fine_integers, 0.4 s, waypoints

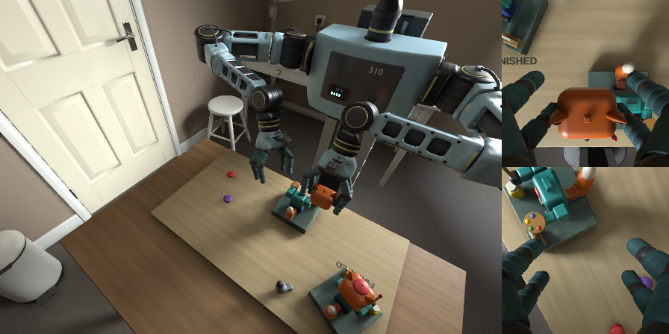R 381 -102 141, 26 34 -90, 89 -44 10, 78, tips 19 -47 131, 19 47 131, -19 46 131, -19 -47 131. L 407 60 169, 40 -1 -92, -3 -100 0, 77, tips 19 46 131, 19 -47 131, -19 -33 132, -19 36 133. Base. Camera 814 119 650, -58 -41 -71, -58 81 1
38135,-10236,14137,-24732,-15746,-6192,7755,1857,-4675,13127,1857,4700,13108,-1857,4647,13108,-1857,-4678,13077,40654,6049,16890,30717,-437,6452,7675,1857,4644,13082,1857,-4650,13123,-1857,-3312,13210,-1857,3600,13281,0,0,0

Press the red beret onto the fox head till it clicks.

39712,-22964,11233,-29192,-7352,-5896,7729,1857,-4731,13127,1857,4661,13112,-1857,4676,13102,-1857,-4687,13068,40169,-443,17444,30701,-358,6462,7639,1857,4628,13083,1857,-4626,13123,-1857,-1928,12984,-1857,2029,13100,-12,1,0
